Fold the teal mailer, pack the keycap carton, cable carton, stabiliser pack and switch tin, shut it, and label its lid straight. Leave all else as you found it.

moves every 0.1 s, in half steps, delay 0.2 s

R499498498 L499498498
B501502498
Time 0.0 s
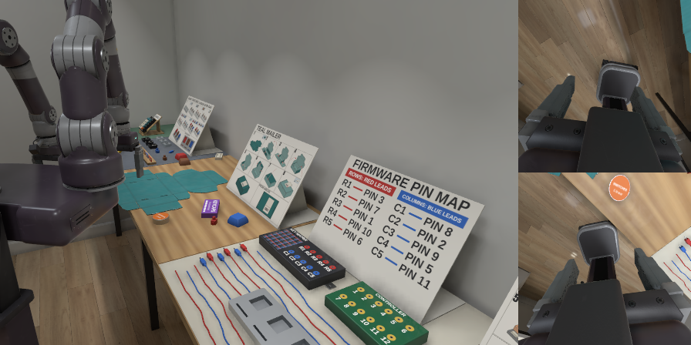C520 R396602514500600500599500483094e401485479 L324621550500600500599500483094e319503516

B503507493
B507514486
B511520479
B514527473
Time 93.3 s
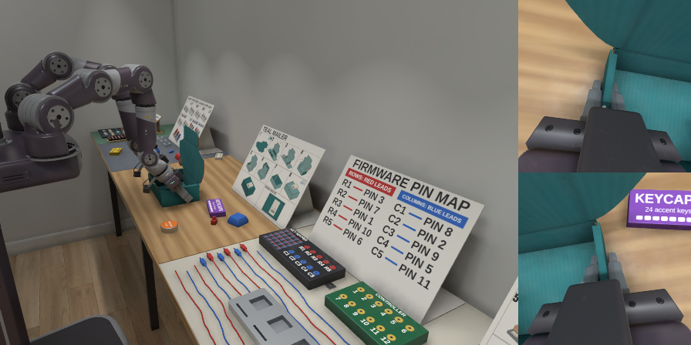C520 R433650576554581523544496410016e399534559 L410648624553580529544502410015e362536599

R503488497 L497508499
hold
R504496499499498492500
R505502496
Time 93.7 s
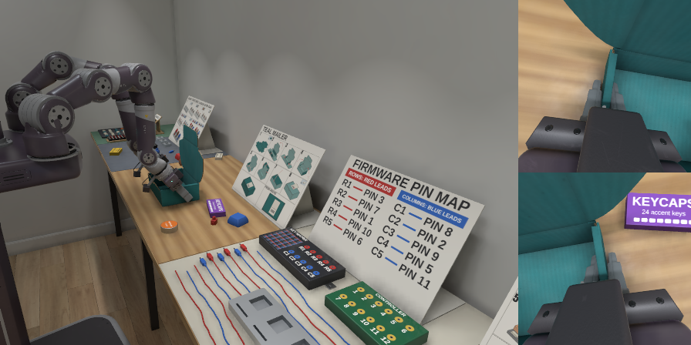C520 R433648576556580521543494410015e398533559 L410648624554579528544502410015e361536599

R503506497
R503510497
R503510497
R503512497
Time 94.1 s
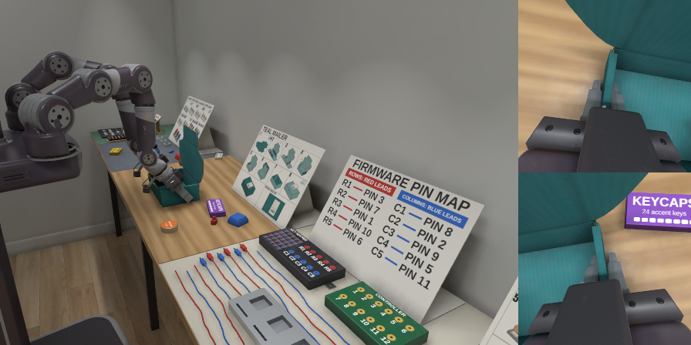C520 R433649576556580521544494410015e398534559 L410648624553579529544503410015e362536599

R503516497502500493500
R503518497
R503520497
R505522496
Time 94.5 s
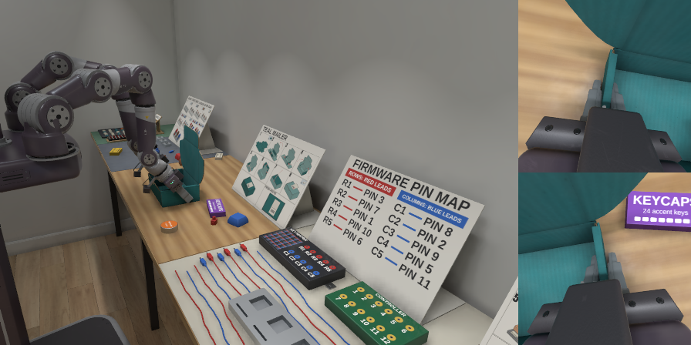C520 R433649576555581522543495410015e399534559 L410648624553580529544503410015e362537599

hold
hold
hold
R503502497506500494510 L500494500499500496509
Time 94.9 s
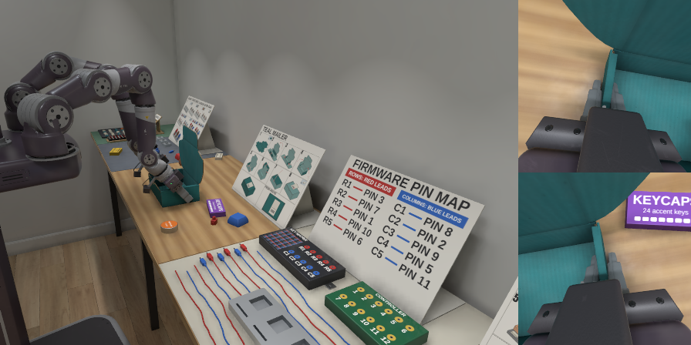C520 R433650576555581522543495410015e399534559 L410648624553580529544503410015e362537599

R499482498512500498514 L497480499496500495515
R487462494511500496500 L487462494
R470446486508496498500 L471448482
R456436481516482512500 L452432475
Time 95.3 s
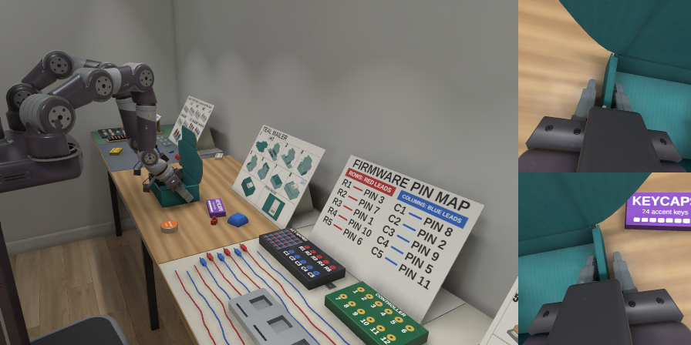C520 R433646575554580526543500410029e399531557 L409644624554579527544500410030e360532600

R448430475524472530511 L440426475501500504513
R449432458509484535500 L435430487494498521500
R459438444485498532513 L431438501485496538512
R468446439468504531500 L421450502477494545500
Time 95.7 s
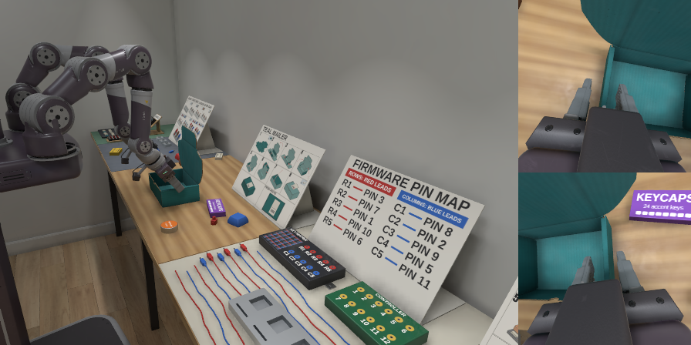C520 R422632569537584540553517417040e401514547 L397629620550583526545502411043e352515597

R474454433460500534512 L410460493473490546511
R482464426460490532500 L400472477472482545500
R490474423461480529505 L397482462471478541505
R494484437468480525500 L413488463477480533500
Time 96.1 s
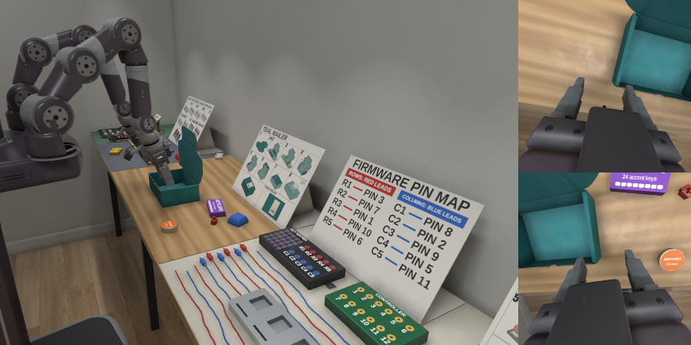C520 R417622555515597516552506415065e398498535 L378620618519597512551501414066e344501596

R496488455479486519500 L436492472483484524500
R498492473489492512500 L466496486
hold
R499500498498500501500 L497500497499500503500
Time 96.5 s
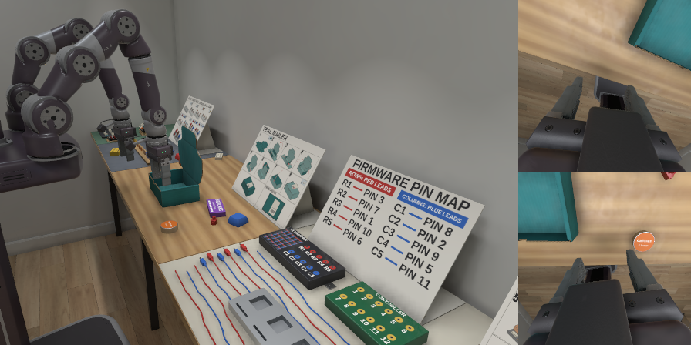C520 R416619545500600501561500421070e400495531 L365619612501600500561500420070e341498596

L497500499
hold
R497498499
hold
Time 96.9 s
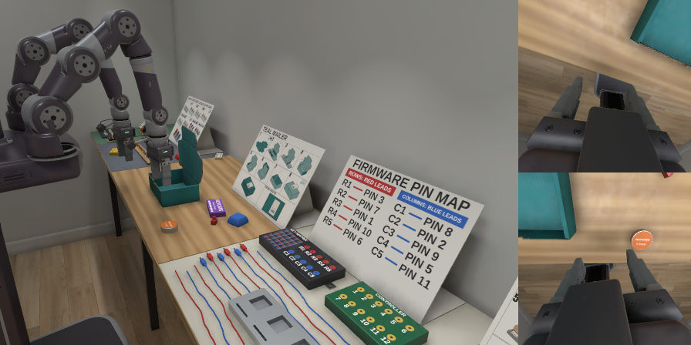C520 R416619545500600500561500421070e400495531 L365619612500600500561500420070e341498597

R497498497
L497500499
hold
hold
hold
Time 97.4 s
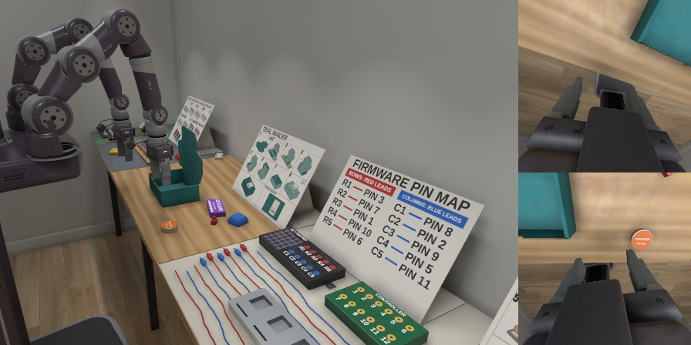C520 R416619545500600500561500421070e400495531 L364619612500600500561500420070e341498597

R520500504500484500500
R546500513500466500500
R570500522500448500500
R588500526500436500503
R595500528499432498500
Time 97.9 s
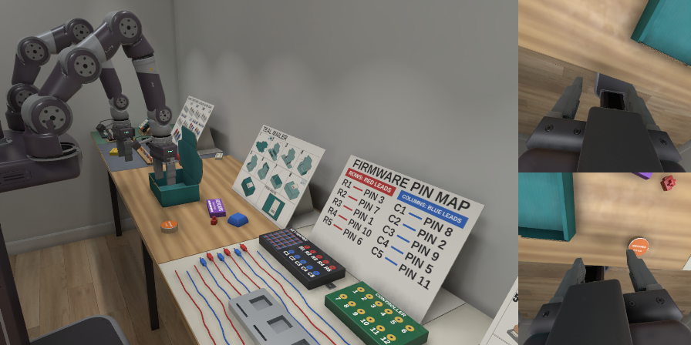C520 R422619547500600500574500432070e404498530 L364619612500600500561500420070e341498597

R595500528499432498500
R595500528501432497500
R591500528501432497500
R574500522501444497500
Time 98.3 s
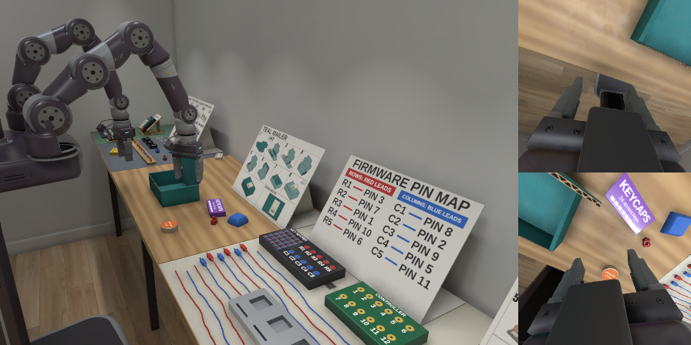C520 R444620553499600499597501477073e412506531 L364619612500600500561500420070e341498597

R554500516501462497500
R528500508499480498500
R507498502
hold
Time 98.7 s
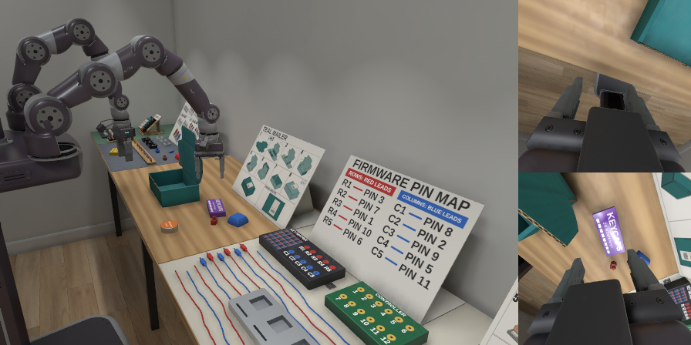C520 R458620558500600500599500514073e417513531 L365619612500600500561500420070e341498597

hold
R503530501502492499500
R509564503502486499500
R507576502500490500500
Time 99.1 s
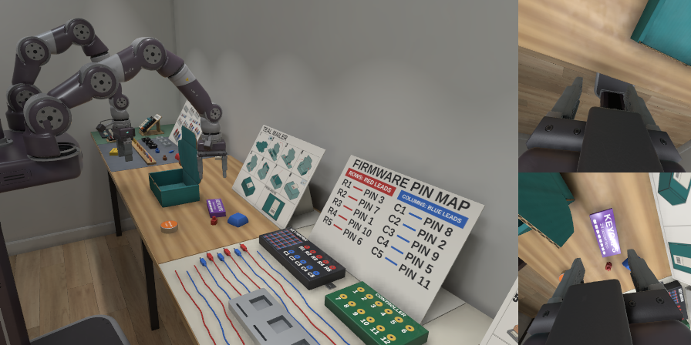C520 R459620558500600500599500516073e418515532 L364619612500600500561500420070e341498597

R502574499
R497574499
R497572499
R497560499
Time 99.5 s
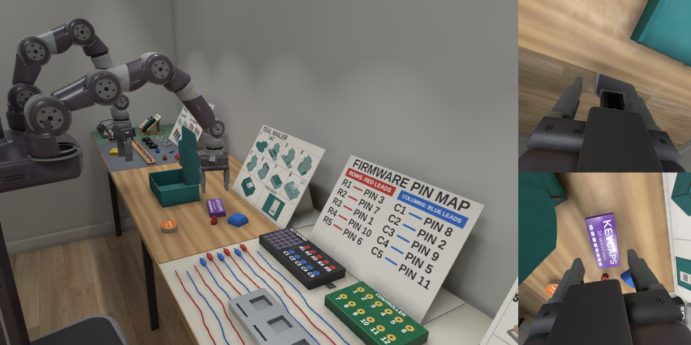C520 R460637558499600500598501522073e422529534 L365619612500600500561500420070e341498597

R497544499501500497495
R497528499
R498518501500500500478
R497508499500500500500
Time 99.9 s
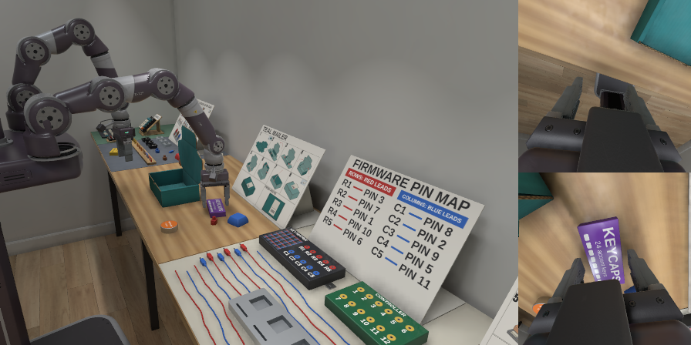C520 R460649558500600500598500522068e424537536 L365619612500600500561500420070e341498597

R497504499
hold
hold
hold
R497502499
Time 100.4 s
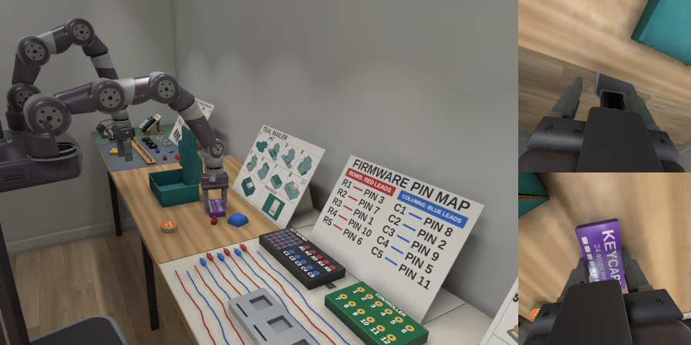C520 R460651558500600500598500522055e424538536 L364619612500600500561500420070e341498597

R497496499
R499482498
R503444491
R507408481
R507394477
R503396476498504501500
